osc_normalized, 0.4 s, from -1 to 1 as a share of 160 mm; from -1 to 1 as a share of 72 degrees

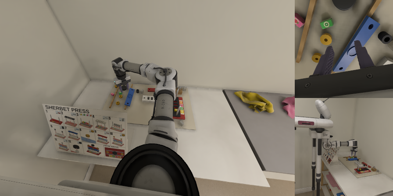R 798 258 882, -2 -2 -100, 66 -75 0, 43. Base. Head 7 50. Camera 247 9 1463, 64 8 -77, 12 -99 0

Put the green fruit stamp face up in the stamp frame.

[0.072, 0.272, -0.159, 0.007, -0.008, 0.060, 0.22, 0.000, 0.000, 0.000, 0.000, 0.000]
